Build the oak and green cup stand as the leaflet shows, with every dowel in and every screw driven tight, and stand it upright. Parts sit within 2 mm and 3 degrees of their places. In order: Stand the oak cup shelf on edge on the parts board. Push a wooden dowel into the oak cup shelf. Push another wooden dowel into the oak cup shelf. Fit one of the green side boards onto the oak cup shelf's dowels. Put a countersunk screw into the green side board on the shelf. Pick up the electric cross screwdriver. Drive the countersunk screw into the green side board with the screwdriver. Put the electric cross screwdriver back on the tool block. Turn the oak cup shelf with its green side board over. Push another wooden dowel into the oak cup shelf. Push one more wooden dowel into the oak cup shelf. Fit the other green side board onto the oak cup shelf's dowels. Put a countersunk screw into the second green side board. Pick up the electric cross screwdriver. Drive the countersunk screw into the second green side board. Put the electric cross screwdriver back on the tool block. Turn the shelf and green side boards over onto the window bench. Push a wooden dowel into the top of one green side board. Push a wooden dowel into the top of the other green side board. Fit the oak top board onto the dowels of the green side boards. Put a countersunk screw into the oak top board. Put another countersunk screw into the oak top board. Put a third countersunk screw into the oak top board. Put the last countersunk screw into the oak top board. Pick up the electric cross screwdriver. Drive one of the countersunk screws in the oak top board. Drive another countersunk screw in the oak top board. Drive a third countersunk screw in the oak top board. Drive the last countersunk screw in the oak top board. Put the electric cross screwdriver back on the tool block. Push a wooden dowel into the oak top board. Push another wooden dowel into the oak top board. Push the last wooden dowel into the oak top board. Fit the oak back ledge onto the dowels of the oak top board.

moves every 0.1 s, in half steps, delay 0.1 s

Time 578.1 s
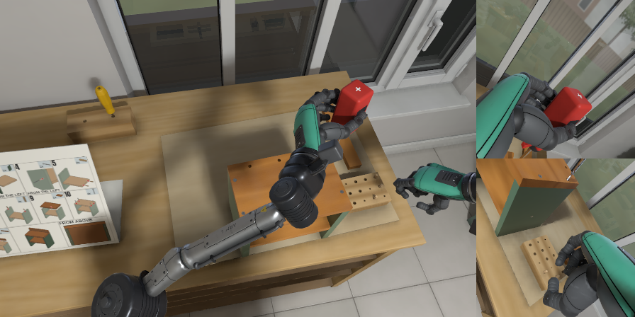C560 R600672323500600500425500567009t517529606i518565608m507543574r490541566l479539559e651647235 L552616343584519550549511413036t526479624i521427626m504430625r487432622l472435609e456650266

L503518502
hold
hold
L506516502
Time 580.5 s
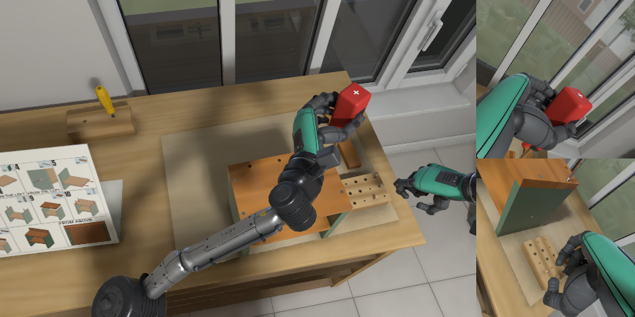C560 R600672323500600500425500567009t517529606i518565608m507543574r490541566l479539559e651647235 L552618343584519551550511414035t526478624i522427626m504430625r487433622l473436609e456652265

L507524504
hold
L505524503
hold
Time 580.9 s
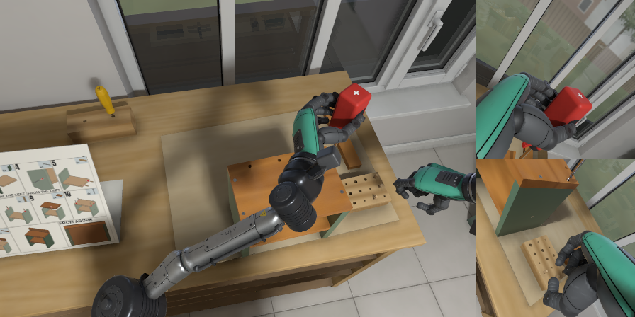C560 R600672323500600500425500567009t517529606i518565608m507543574r490541566l479539559e651647235 L552618343584519551550511414035t526478624i522427626m504430625r487433622l473436609e456652265

L507524504
hold
hold
hold
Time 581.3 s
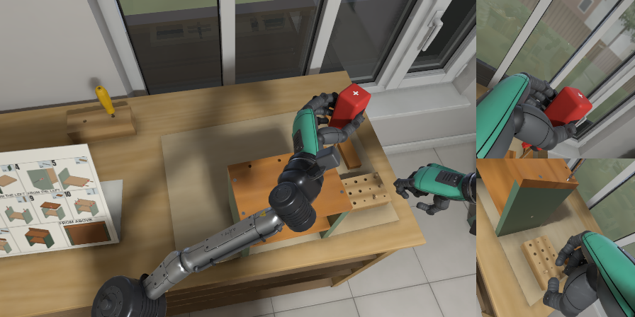C560 R600672323500600500425500567009t517529606i518565608m507543574r490541566l479539559e651647235 L552618343584519551550511414035t526478624i522427626m504430625r487433622l473436609e456652265

L508526503t495458482i498527491m501513495
L506530502t496454479i498530490m501515495
Lt496453478
L507530504
